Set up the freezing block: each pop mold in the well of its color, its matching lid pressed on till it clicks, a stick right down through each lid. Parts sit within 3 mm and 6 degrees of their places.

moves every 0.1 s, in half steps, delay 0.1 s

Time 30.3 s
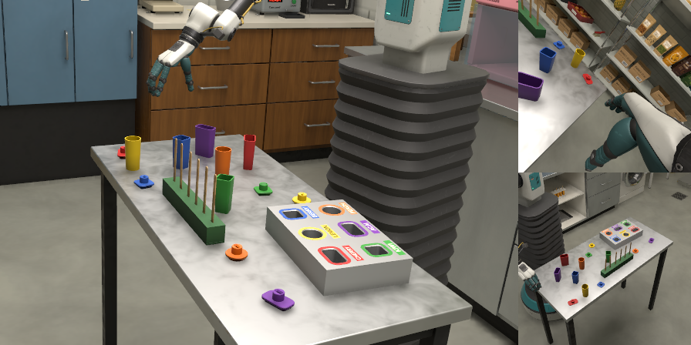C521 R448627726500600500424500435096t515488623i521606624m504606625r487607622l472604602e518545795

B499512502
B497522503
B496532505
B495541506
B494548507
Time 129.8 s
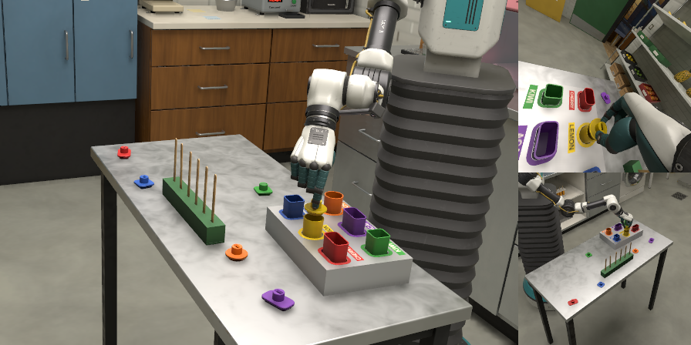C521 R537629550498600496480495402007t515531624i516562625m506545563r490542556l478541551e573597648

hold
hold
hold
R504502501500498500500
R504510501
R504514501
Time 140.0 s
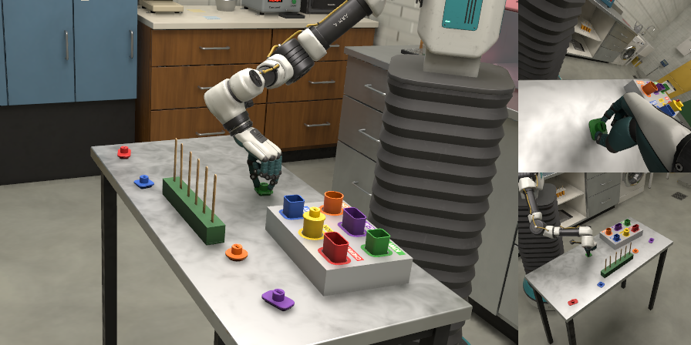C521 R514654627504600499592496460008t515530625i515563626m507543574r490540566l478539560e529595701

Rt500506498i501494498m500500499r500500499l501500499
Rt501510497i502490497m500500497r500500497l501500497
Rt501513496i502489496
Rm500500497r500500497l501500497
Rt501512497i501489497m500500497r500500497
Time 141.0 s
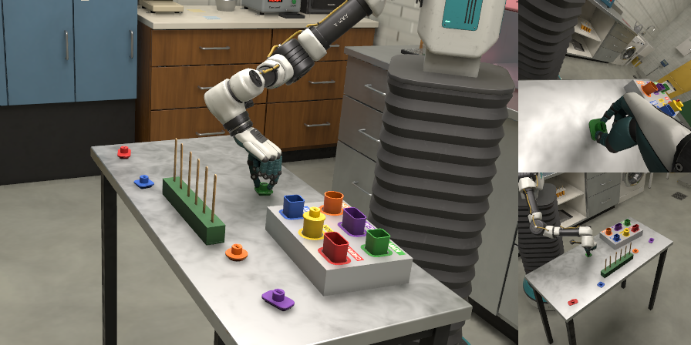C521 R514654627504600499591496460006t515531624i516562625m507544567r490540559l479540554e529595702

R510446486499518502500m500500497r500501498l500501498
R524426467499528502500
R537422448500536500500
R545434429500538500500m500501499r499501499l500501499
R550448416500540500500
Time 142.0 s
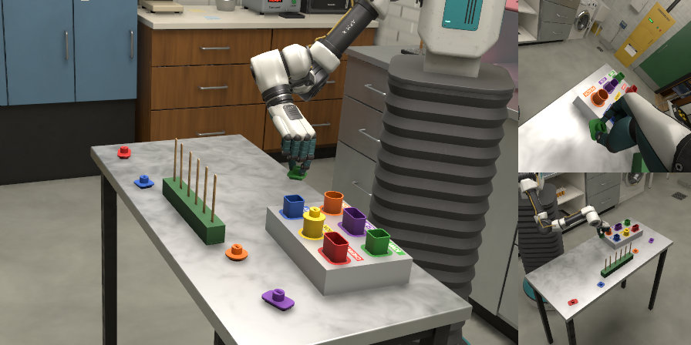C521 R533631594502600498552497415007t515531624i516562625m507545563r490543556l478541551e544605686

R557482408499540502500
R556482410499540502500
R556482410499538502500
R556482410499538502500
R556482410499540502500
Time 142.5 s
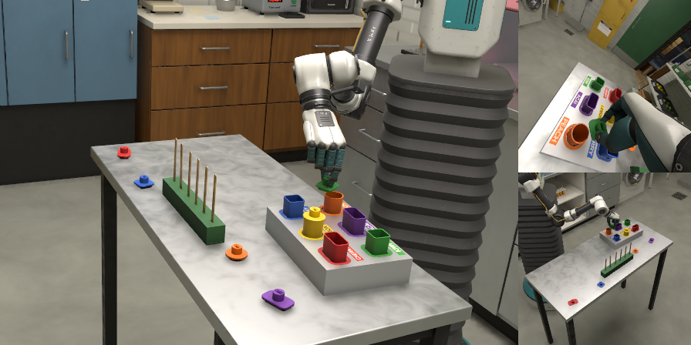C521 R546627573502600498524497403007t515531624i516562625m507545563r490543556l478541551e564608666

R556482410499540502500
R556484410499540502500
R556486410499538502500
R553494413500538500500
R550508418500536500500
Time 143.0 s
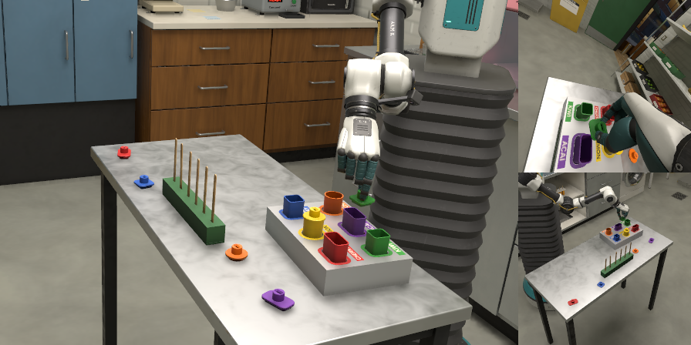C521 R560623549501600497489498401007t515531624i516562625m507545563r490543556l478541551e586598647

R538522438499532502500
R522530467499522502500
R507528491499512502500
R500516500
R501506502
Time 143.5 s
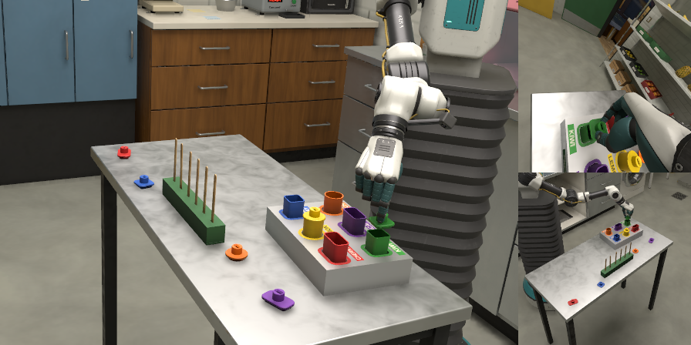C521 R566629538500600498469498405007t515531624i516562625m507545563r490543556l478541551e592589639

hold
hold
hold
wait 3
R501496504
hold
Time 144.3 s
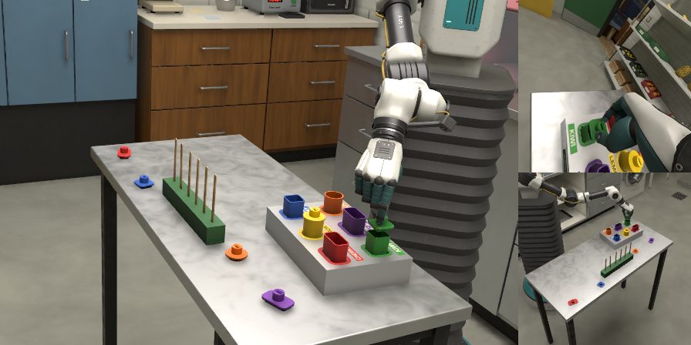C521 R566630538500600498469498405007t515531624i516562625m507545563r490543556l478541551e593589639

hold
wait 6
R502496501
R502498499502498501500
hold
R502496501
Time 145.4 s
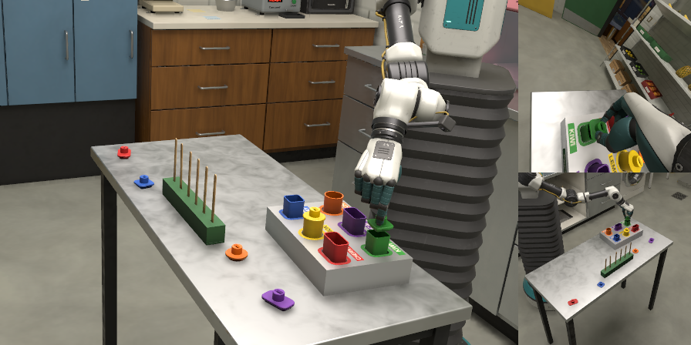C521 R566630538500600499470499405007t515531624i516562625m507545563r490543556l478541551e592589638

hold
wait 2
R501502502
R501510502499498502500
R503514503t502512496i501489497
R504514501
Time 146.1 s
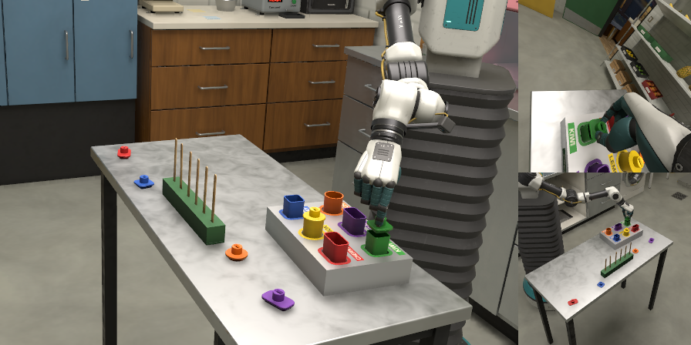C521 R565631538500600498470498405007t515531624i516562625m507545563r490543556l478541551e592589639

R502512501
R502510501
R501504502
hold
hold
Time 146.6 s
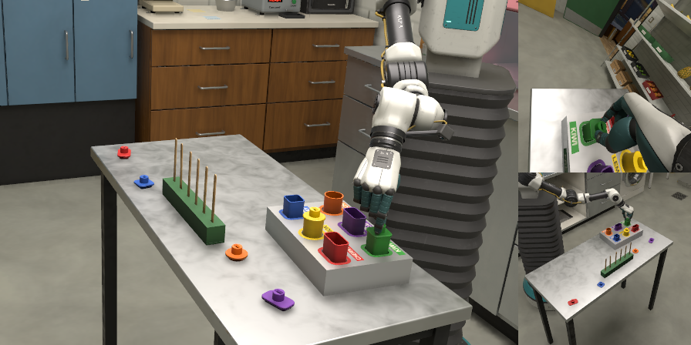C521 R566634538499600498471498404007t517532624i515562626m507545563r490543556l478541551e592589639

Rt499511497
R501502502500500500500
R501506502
R503514503
R503522503
R501530502
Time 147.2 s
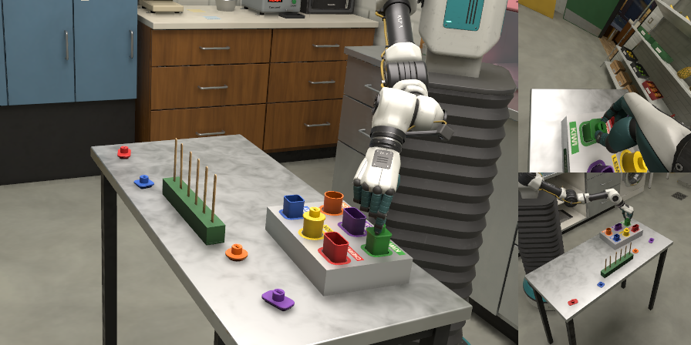C521 R566634537499600497471497404007t516532624i515562625m507545563r490543556l478541551e592589639

R501532502
R501532504
R501526502
R501516502
R501504502
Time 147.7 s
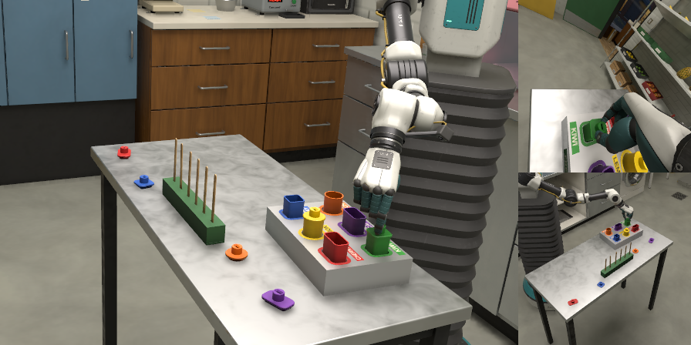C521 R566634537499600497471497404007t516531624i515562625m507545563r490543556l478541551e591589638

R501488502
R503476503
R503468503
R505472505
R503482503
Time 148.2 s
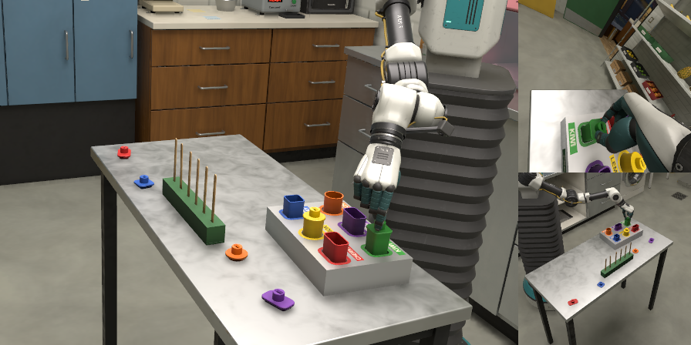C521 R565631537499600498471498404007t516531624i515562626m507545563r490543556l478541551e592589639

hold
R502494501
hold
hold
hold
R503506503498500501500
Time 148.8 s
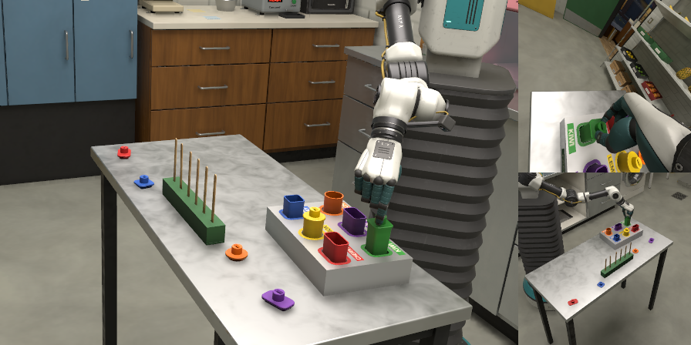C521 R565629537499600498471498404007t516531624i515562626m507545563r490543556l478541551e592589639

R503516503
R501522502498500501500
R502518501
R501510502
Rt500509498i501491497
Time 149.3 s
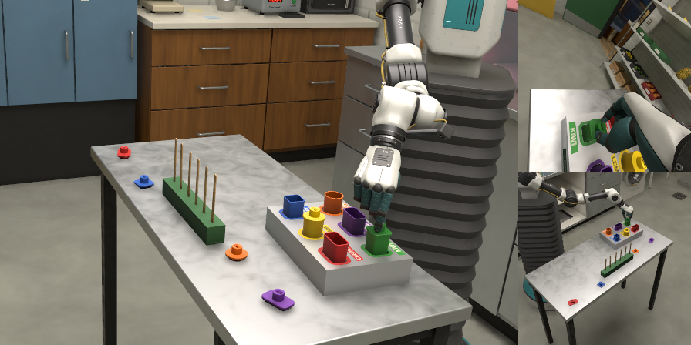C521 R566634538499600497471496404007t516531624i515562626m507545563r490543556l478541551e592590640

R501498502499500502500t500503499i500497499
Rt500499500i500501500
Rt500497500i500503500
Rt500495500i500504500
hold
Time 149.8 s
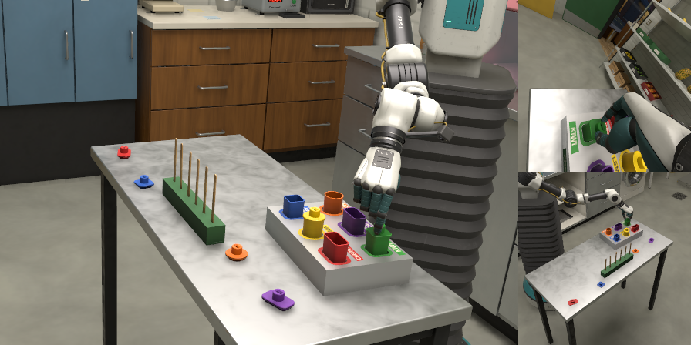C521 R565634538498600496471496404010t516529624i515564626m507545563r490543556l478541551e592590640

hold
Rt500498500i500501500
R504496501t500498500
hold
R504494501
R502492501
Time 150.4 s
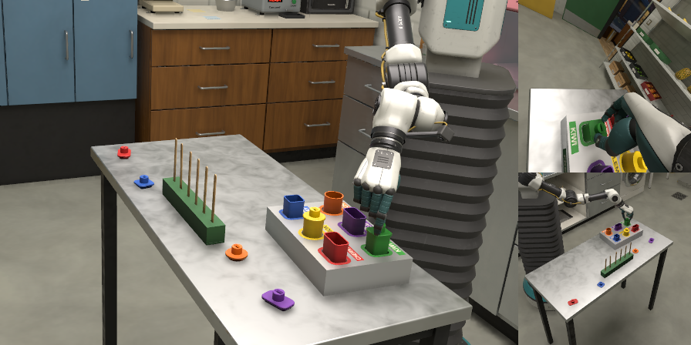C521 R565634537498600496471496404015t516526624i515567626m507545563r490543556l478541551e592590640

R501492502t500500501i500501500m500499502r500499502l500499501
Rm500499506r500498504l500499503
Rr500497505
Rm499500506r500499506l501499505
Rm499500505
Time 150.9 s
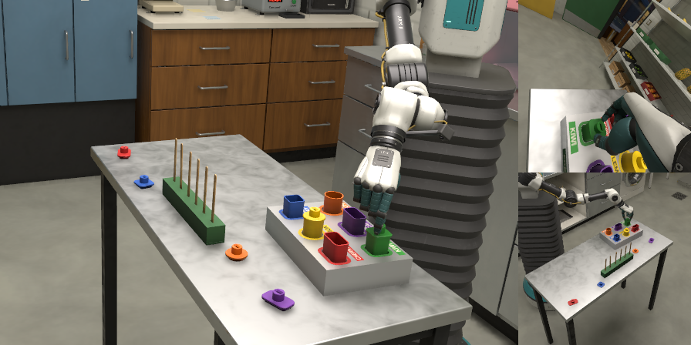C521 R565633538498600496471496404016t516525625i515568626m507543568r490541560l478540553e593590640

Rt499500500m500500505r500500504l500500503
R504486501t500496500i500503500m500500502l500500502
R504472501t500496500m500500501l500500502
R504460501t500496500i500503500r500500501
R503458503
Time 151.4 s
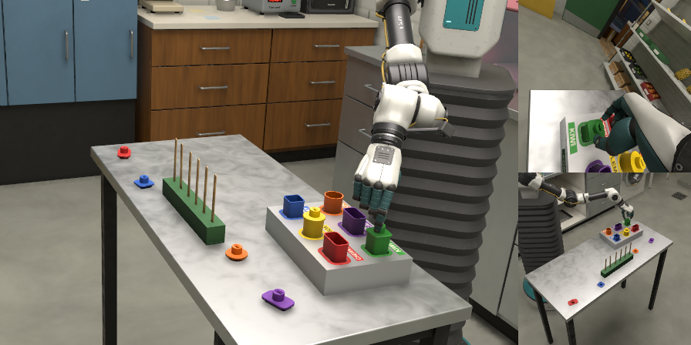C521 R565630537498600496471496405020t515522625i515571626m506543574r490540565l478540559e593590639

R501466502
R502482501l501499501
hold
hold
R501496502
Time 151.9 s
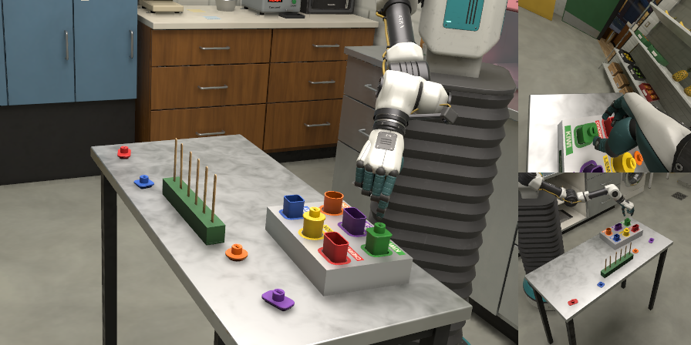C521 R566625537498600496471496404022t515521625i515572626m506543574r490540566l479539560e593589639

hold
B497495500
B493486500
B488477500
B484470499
B482465499
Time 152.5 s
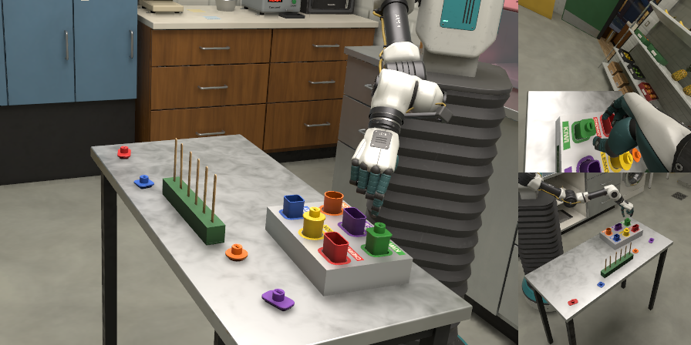C521 R561625542498600497471496404022t515521625i515572626m506543574r490540566l479539560e586590646

B481463499
B481464499
B482467499
B486473500
B490481500
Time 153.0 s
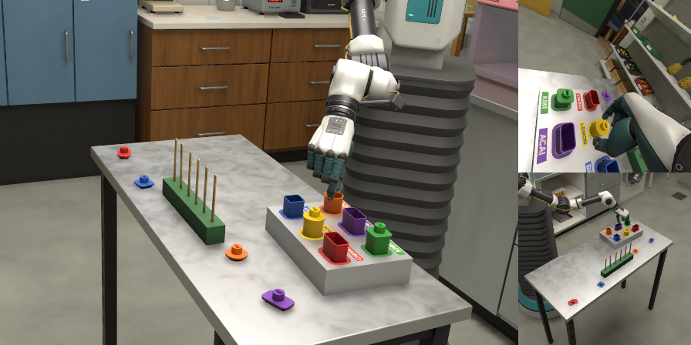C521 R543625556498600496470496405022t515521625i515572626m506543574r490540566l479539560e572589657

B495490500
hold
hold
hold
hold
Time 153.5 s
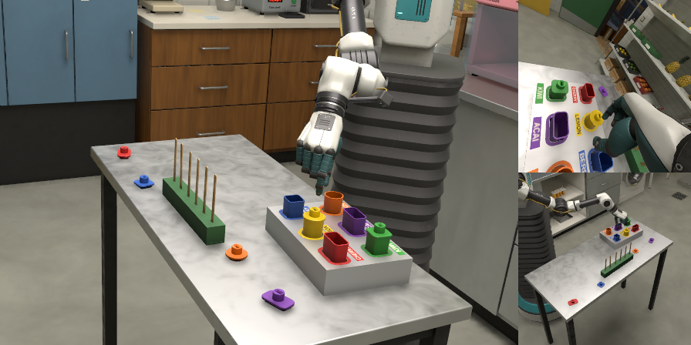C521 R541625559498600496470496405022t515521625i515572626m506543574r490540566l479539560e568589661

hold
hold
hold
hold
hold
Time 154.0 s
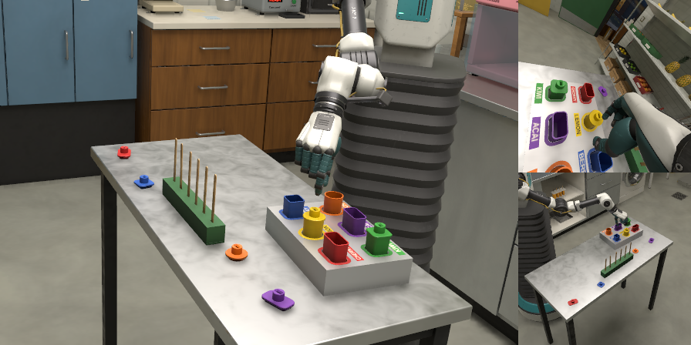C521 R539625560498600496470496405022t515521625i515572626m506543574r490540566l479539560e568589661

R489494511
R468492526
R440488544500498500500
R425484554500496500500
R415484559500496500500
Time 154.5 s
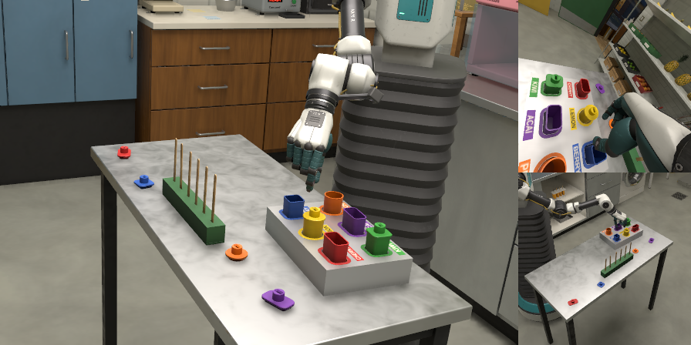C521 R533624564498600496471496404022t515521625i515572626m506543574r490540566l479539560e564593664

R414484561500496500500
R414484561500496500500
R414484561
R414484563500496500500
R414482561
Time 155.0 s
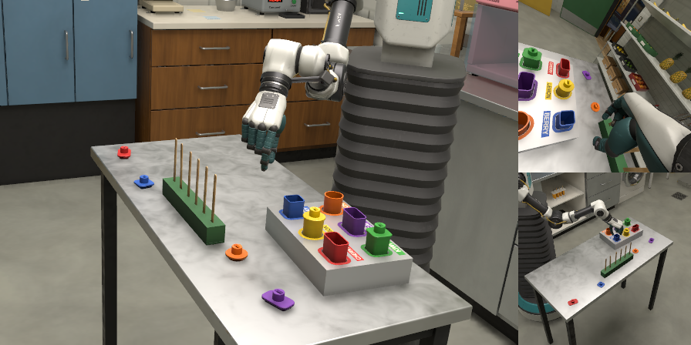C521 R508621581498600496474495404022t515521625i515572626m506543574r490540566l479539560e544601676

R414482561500496500500
R412482563
R414484563500496500500
R414484561
R414482561500496500500
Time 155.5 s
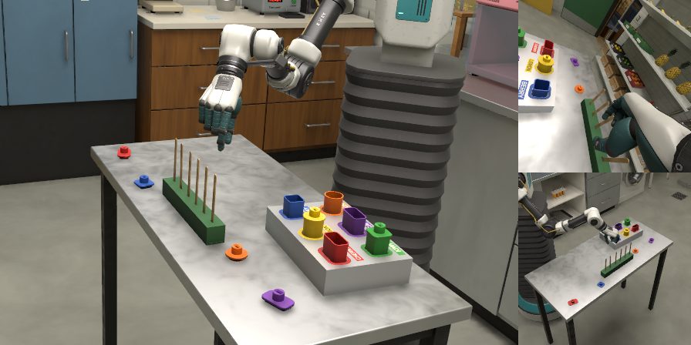C521 R486618597498600496477495403022t515521625i515572626m506543574r490540566l479539560e522600690

R414482561
R414482561500496500500
R414486563
R412494563500496500500
R415508559
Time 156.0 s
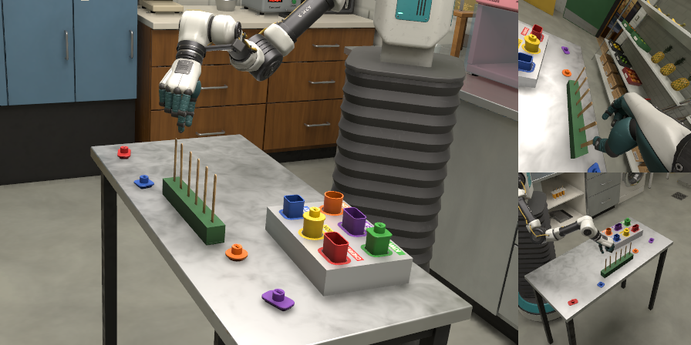C521 R463614613498600496480495402022t515521625i515572626m506543574r490540566l479539560e503591706

R422528555500498500500
R432550550500496500500
R450574538500496500500
R466590526
R484600514500498500500
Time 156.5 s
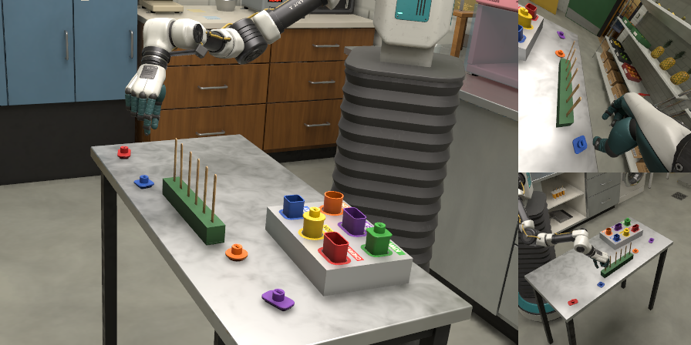C521 R445627625499600496483496401022t515521625i515572626m506543574r490540566l479539560e499587713

R494594507500496500500
R501576502
R504552501499498502500
R504524501
R504508501
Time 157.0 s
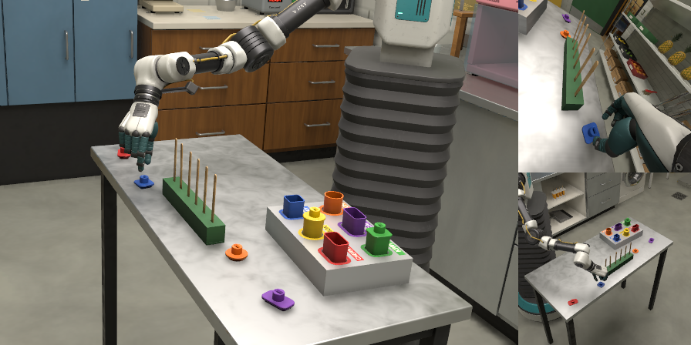C521 R443648626500600496486496401022t515521625i515572626m506543574r490540566l479539560e503590707

hold
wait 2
R503496503
R503498503t500501500
R503508503
R504520501t500502500i500498500
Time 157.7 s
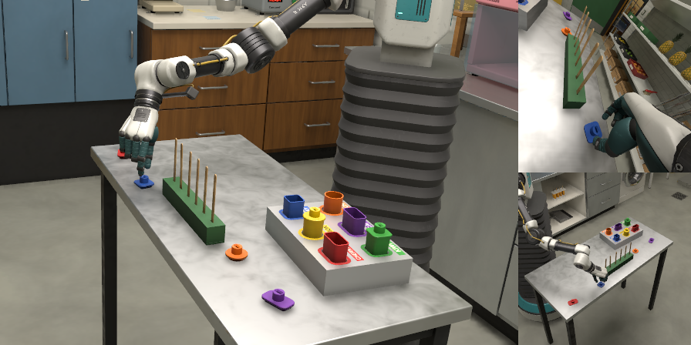C521 R443649626499600496486496401021t515521625i515572626m506543574r490540566l479539560e503591707

R504526501t500506499i500494499r500500499l500501499
R504522501t500502500i500499500r500499500l500501500
R501510502t500505499i500495499r500500499l500500499
Rt500499500i499500500r500500501l500499500
hold
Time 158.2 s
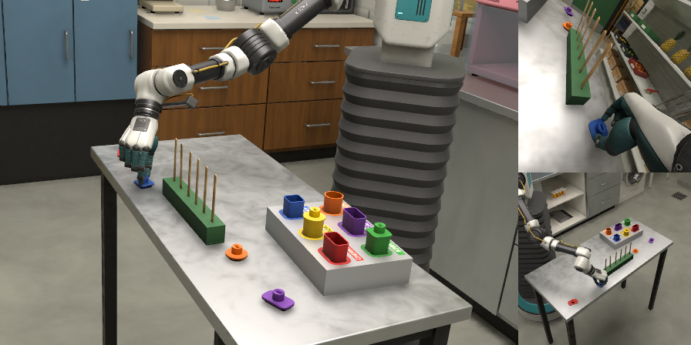C521 R443654626499600496486496401014t515526624i515568625m506543574r490540566l479539559e504591704

Rt500503500i500497500l500500501
R504496501
Ri500496500
Rt499504500i500496500
Ri500496500
Rt500503500i501495500
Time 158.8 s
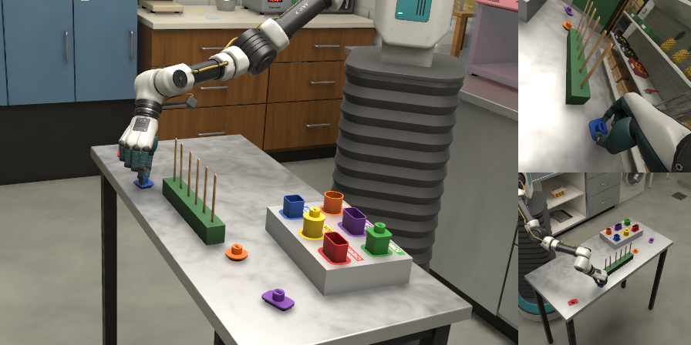C521 R443654626499600496486496401009t515530624i515564625m506543574r490540567l479539560e504591704

Rt500502499i500497499r500500499l500500499
Rt501506498i501494498m500500499r500500498l500500498
Rt501511497i501490497m500500497r500500497l501500497
Rr500500497
Rt501511497i501490497m500500497r500500497l501501497
Ri502490497m500500497r500500497
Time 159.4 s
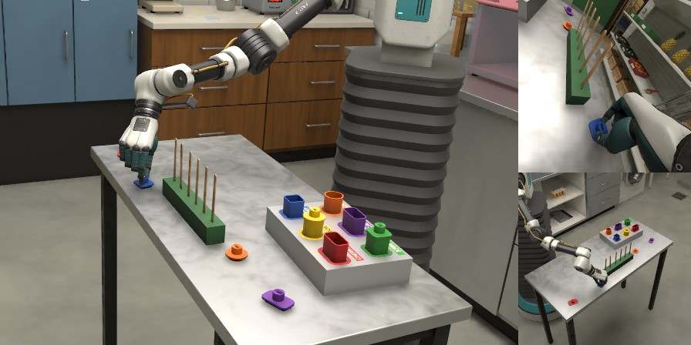C521 R443654626499600496486496401007t515531624i515562625m506543571r490540564l479539557e504591704

Rm500500497r500500497l500500498
Rm500500497r500500497l500500498
hold
Rt501507499i501493498m500500497r500501497l500501498
Rt501504499i500496499r500501498
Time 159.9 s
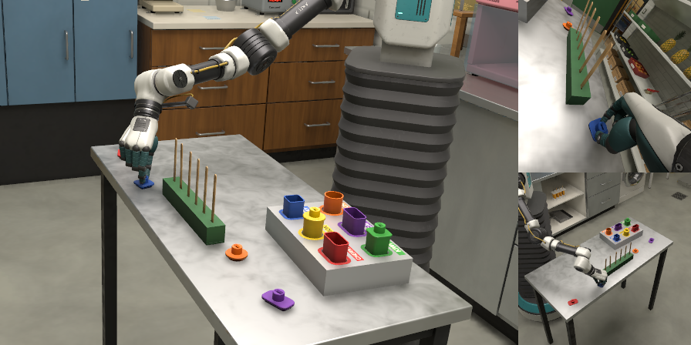C521 R443654626499600496486496401007t515531624i516562625m507543566r490540559l479540553e504591704

Rm500501499r500502499
R503494503m500501501r499501501l500500501
hold
hold
hold
R504474501500502500500
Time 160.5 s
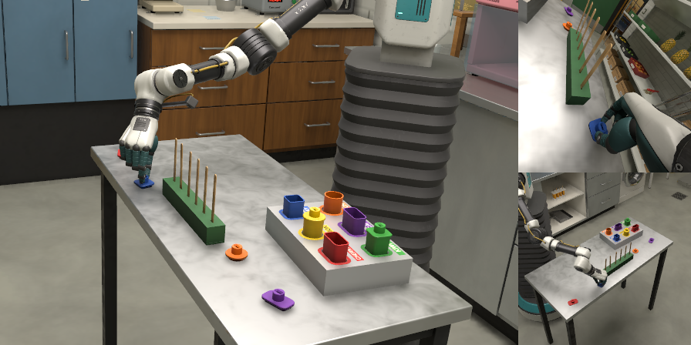C521 R443654626499600496486496401008t516530624i516562625m507544566r490542559l478541553e504591704

R504450501
R502418501500504500500
R504396501500506500500
R511382497500508500500
R521384491500508500500t501506499i501494498
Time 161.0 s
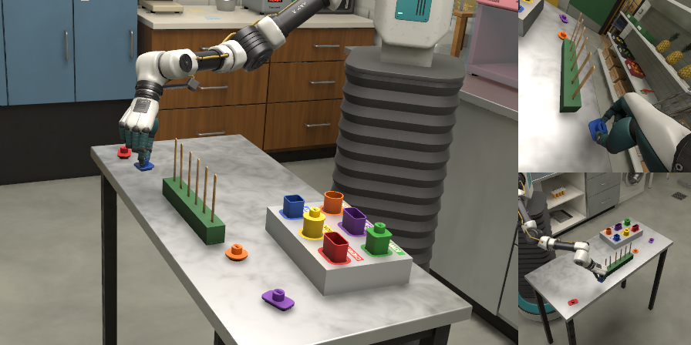C521 R443637626499600496482496402008t516530624i516562625m507544566r490542559l478541553e500588712

R542396476500508500500t501507498i501493498
R562412465500508500500t501508498i501492498m500500499r500501499l501501499
R580432452500508500500t501509498i501491498m500500498r500501498l500501498
R588450445500508500500t501510497i501490497
R598468440500508500500t501511497m500501498r500501498
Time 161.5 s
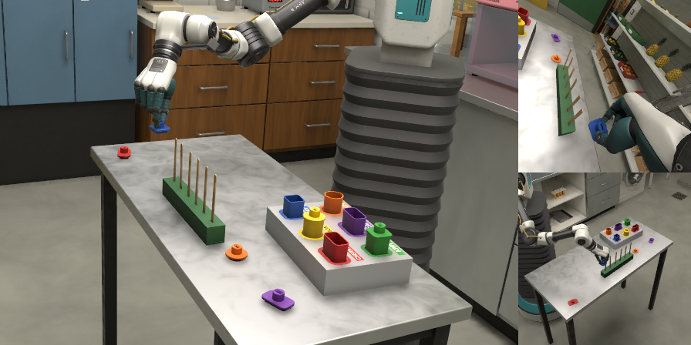C521 R457615618498600496475496403007t516531624i516562625m507544564r490542557l478542552e502591708

R600480439500508500500i502490497
R600490439500508500500
R598496440500508500500
R600502440500508500500
R600504440500506500500
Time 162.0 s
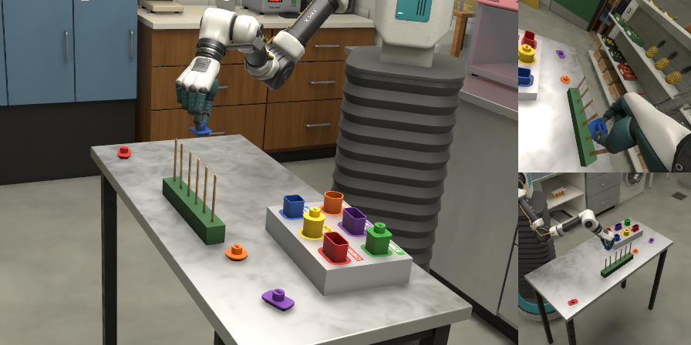C521 R481612602498600496468495405008t516531624i516562625m507545563r490543556l478542551e523600689

R600506440500506500500
R600506440500508500500
R600508440500508500500
R598508440499508502500
R597514442499508502500
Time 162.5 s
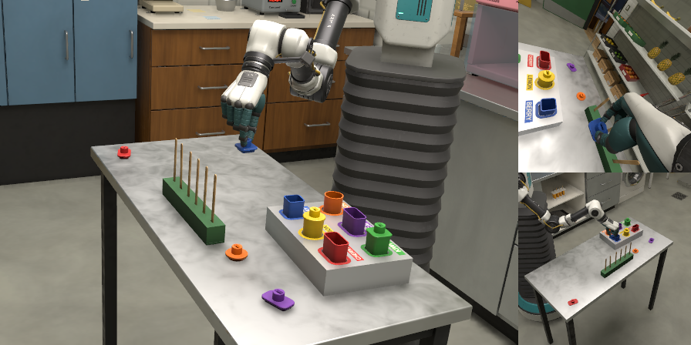C521 R506615586498600496461496408008t516531624i516562625m507545563r490543556l478542551e549601674

R597522444499508502500
R586538451500508500500
R569550459500506500500
R542550474500504500500
R519540491498504499500
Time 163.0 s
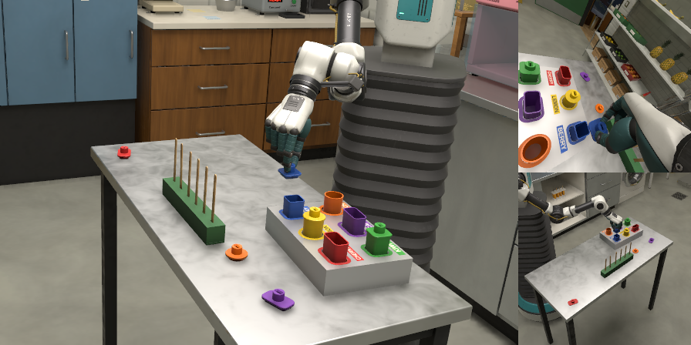C521 R526623573497600497456496410008t516531624i516562625m507545563r490543556l478542551e563598669

R506522502
R503508503
R502498501
hold
hold
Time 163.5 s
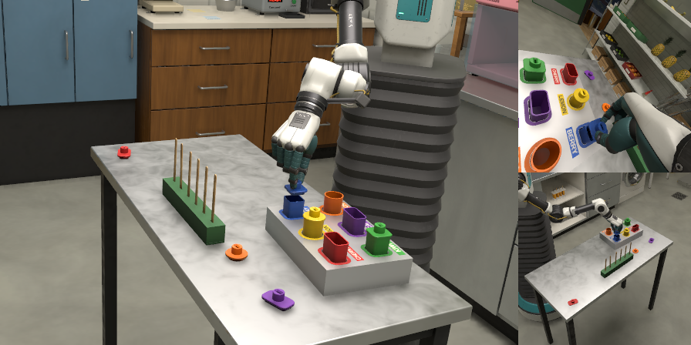C521 R528629572498600496454495411008t516531624i516562625m507545563r490543556l478542551e565599669

hold
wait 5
R503502503
R503508503499502502500
R501512502
R501510502501502502500
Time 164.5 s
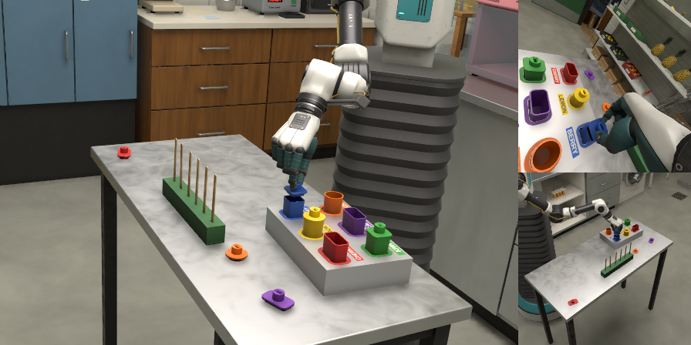C521 R528630572497600496454495411008t516531624i516562625m507545563r490543556l478542551e565599670

R501510502
R503510503
R503512503
R501510502t503510497
hold
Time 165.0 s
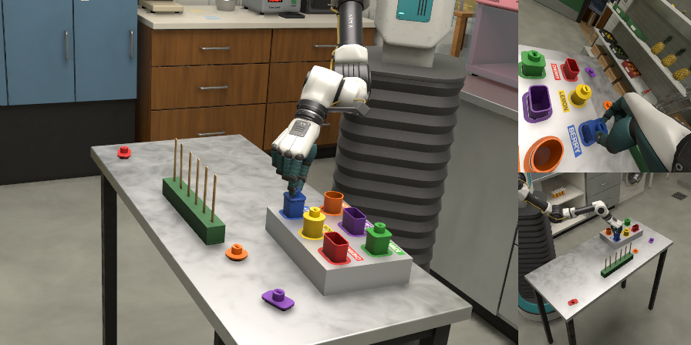C521 R528634572496600496453495412008t516531624i516562625m507545563r490543556l478542551e565599670

hold
hold
R504510501
R504518501
R503526503
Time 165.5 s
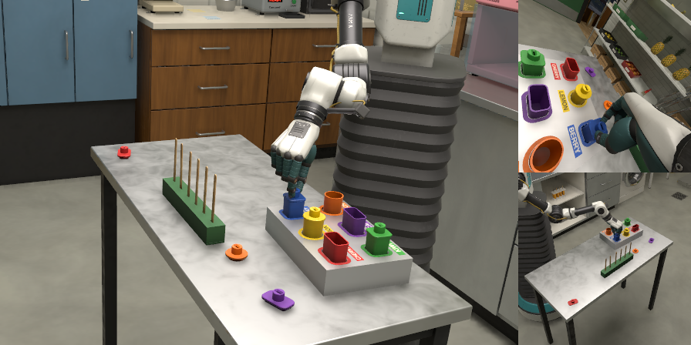C521 R528634572496600496453495412008t517531624i516562625m507545563r490543556l478542551e565599670

R503532503
R503532503t500511498i501490497
R501530502502500499500
R501522502
R501510502
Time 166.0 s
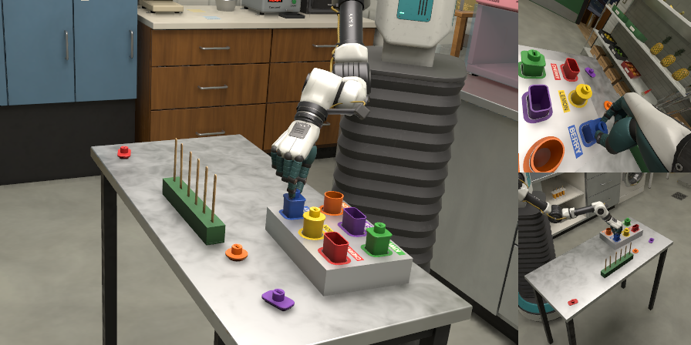C521 R528634572497600495453494412007t516531624i516562625m507545563r490543556l478542551e565599670

R501496502
R503482503
R503472503
R505468504
R503478503
